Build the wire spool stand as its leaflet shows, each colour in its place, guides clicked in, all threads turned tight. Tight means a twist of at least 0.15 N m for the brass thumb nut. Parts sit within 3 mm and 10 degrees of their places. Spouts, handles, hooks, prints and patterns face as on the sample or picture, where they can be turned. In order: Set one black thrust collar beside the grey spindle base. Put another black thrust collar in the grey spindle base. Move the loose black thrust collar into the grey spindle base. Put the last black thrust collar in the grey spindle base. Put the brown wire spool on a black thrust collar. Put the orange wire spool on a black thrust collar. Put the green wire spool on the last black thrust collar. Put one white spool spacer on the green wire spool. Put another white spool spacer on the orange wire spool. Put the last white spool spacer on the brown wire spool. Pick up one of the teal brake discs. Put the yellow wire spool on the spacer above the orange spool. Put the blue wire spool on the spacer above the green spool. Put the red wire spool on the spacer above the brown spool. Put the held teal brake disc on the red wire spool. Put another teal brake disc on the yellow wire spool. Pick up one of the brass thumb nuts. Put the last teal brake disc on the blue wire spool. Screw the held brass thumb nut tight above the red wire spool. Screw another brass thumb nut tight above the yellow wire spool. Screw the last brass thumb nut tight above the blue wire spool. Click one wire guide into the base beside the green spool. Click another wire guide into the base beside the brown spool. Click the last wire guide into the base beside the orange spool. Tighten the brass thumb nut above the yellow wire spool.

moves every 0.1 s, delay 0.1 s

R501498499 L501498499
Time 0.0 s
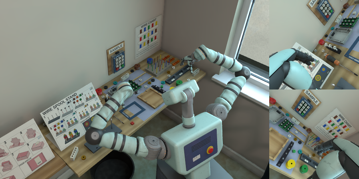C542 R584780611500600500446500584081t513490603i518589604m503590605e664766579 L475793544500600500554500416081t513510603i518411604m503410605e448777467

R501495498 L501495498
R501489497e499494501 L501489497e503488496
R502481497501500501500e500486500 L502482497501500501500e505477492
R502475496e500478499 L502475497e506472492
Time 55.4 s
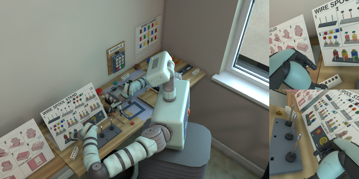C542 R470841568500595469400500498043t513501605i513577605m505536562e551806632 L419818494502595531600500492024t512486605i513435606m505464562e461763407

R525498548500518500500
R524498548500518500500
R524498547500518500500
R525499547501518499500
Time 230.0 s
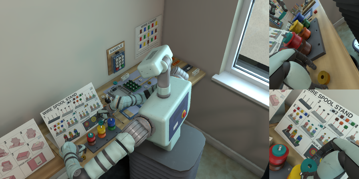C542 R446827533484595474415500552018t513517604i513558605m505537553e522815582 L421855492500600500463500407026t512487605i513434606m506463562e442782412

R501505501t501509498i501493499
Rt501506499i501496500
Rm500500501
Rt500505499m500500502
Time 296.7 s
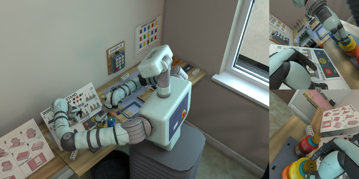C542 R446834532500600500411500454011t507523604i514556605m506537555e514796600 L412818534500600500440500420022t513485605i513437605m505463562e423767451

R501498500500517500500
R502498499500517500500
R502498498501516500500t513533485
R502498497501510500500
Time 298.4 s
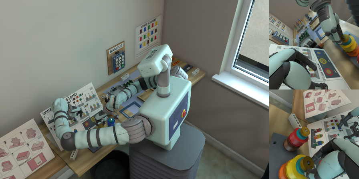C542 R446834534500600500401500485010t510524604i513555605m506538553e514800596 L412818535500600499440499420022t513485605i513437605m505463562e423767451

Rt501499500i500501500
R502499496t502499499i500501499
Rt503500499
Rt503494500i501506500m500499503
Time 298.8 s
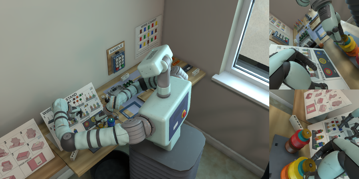C542 R446834533500600500401500484015t510520604i512558605m506538553e514800595 L412818534500600500440500420022t513485605i513437605m505463562e423767451

Rt503494500i501507500m500500505
Rm500500505
Rt501499500i500501500m500500505
Rm500500504
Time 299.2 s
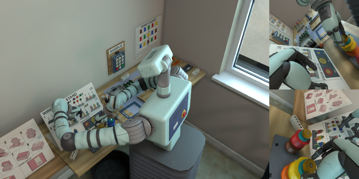C542 R446834533500600500401500484023t513514604i513564605m506537559e514800595 L412818534500600500440500420022t513485605i513437605m505463562e423767451

Rt500501501m500500503
hold
Rm500500501
Rt500501500
R502496500t500498500i500502501
R502490499
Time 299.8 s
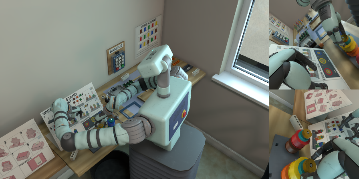C542 R446834533500600500401500484022t513516605i513563605m506537562e514800595 L412818534500600500440500420022t513485605i513437605m505463562e423767451

R505483502i500502500
R509479510
R514481520500499500500
R520490532500498500500
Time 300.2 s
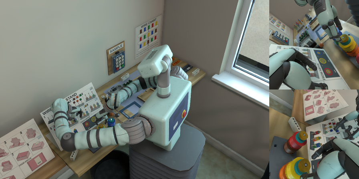C542 R448827536500600500401500484025t513514605i513566605m506537562e516797600 L412818534500600500440500420022t513485605i513437605m505463562e423767451

R526499540
R528503544500499500500
R529505544500498499500
R529505544
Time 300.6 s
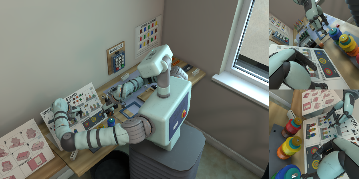C542 R459827554499600500402499481025t513514605i513566605m506537562e533795615 L412818534500600500440500420022t513485605i513437605m505463562e423767451

R528504544500499500500
R528504544500498500500
R528505544
R528505544500499499500
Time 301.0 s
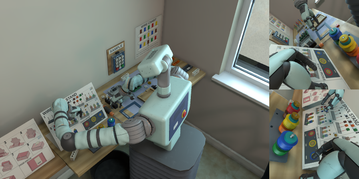C542 R471829573500600500402499479025t513514605i513566605m506537562e556788625 L412818534500600500440500420022t513485605i513437605m505463562e423767451

R528505544501498500500
R528504544
R528504544500499499500
R527505543500499499500
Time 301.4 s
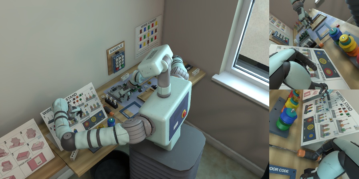C542 R484832593500600500403500477025t513514605i513566605m506537562e575774628 L412818534500600500440500420022t513485605i513437605m505463562e423767451

R527505543500498500500
R527504544
R528504544501499500500
R528504544501498500500
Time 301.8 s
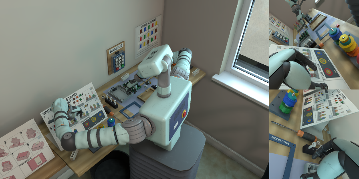C542 R496834613500600499403500475025t513514605i513566605m506537562e586761628 L412818534500600500440500420022t513485605i513437605m505463562e423767451

R528504543
R528504543500498500500
R528504543
R528504543501498499500
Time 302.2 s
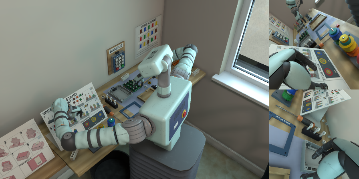C542 R508837633500600499404499472025t513514605i513566605m506537562e592757626 L412818534500600500440500420022t513485605i513437605m505463562e423767451

R528504543501498499500
R527504543500498500500
R527507541500498500500
R526512539
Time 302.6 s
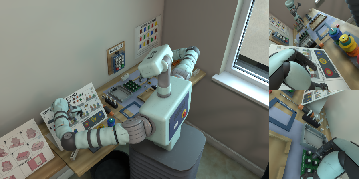C542 R520839653500600499405499470025t513514605i513566605m506537562e593763625 L412818534500600500440500420022t513485605i513437605m505463562e423767451

R521519532501499500500
R513527521e487536498
R507529511501499499500
R503522503
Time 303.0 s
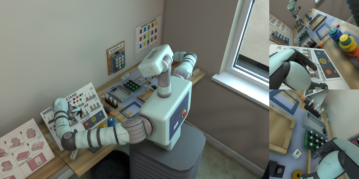C542 R528849666499600499405499468025t513514605i513566605m506537562e589777624 L412818535500600499440499420022t513485605i513437605m505463562e423767451

R500512499
hold
hold
R500498498
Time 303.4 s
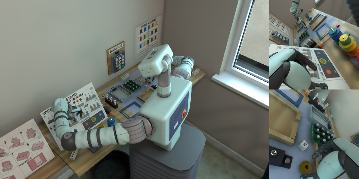C542 R529855667500600500405500468025t513514605i513566605m506537562e587779623 L412818535500600500440500420022t513485605i513437605m505463562e423767451

hold
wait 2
R499498498
hold
hold
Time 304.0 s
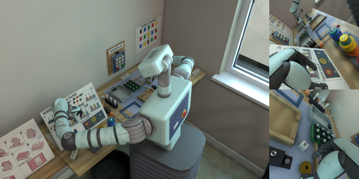C542 R528855666500600500405500468025t513514605i513566605m506537562e587779623 L412818535500600499440500420022t513485605i513437605m505463562e423767451

hold
R500501499t500503500i500498500
R500505499t500507499i500494499m500500499
R500507499t500502500i500498500m499500500
